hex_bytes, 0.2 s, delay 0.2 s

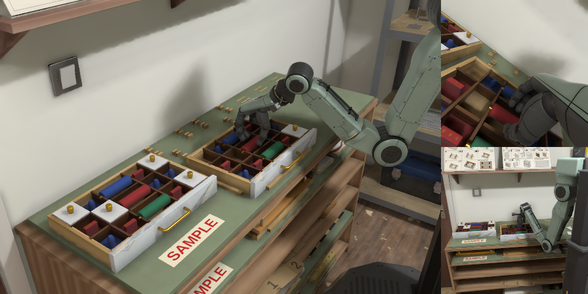R 94 694 1217, -4 100 2, -80 -5 60, 35, tips 20 28 148, 31 83 150, 9 83 149, -13 50 72. Base. Camera 777, 0 51 86, 100 1 0

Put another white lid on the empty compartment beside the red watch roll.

801806753800800800B2D8008008008008008008008008008007F9818800800800
